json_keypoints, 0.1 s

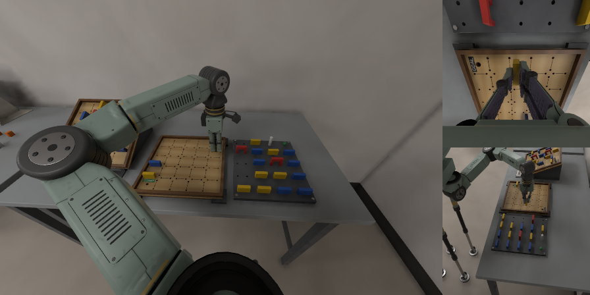R 687 49 101, 0 -1 -100, -100 1 0, 11. Base. Camera 240 5 495, 74 4 -67, 6 -100 0
{"arm": {"points": [687.2, 49.4, 220.7, 702.8, 48.5, 100.7, 671.8, 48.7, 100.7]}, "base": [0.0, 0.0, 0.000]}

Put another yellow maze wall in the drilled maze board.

{"arm": {"points": [692.2, 102.2, 219.7, 702.4, 101.9, 99.7, 682.3, 102.0, 99.7]}, "base": [-0.1, -0.2, 0.000]}
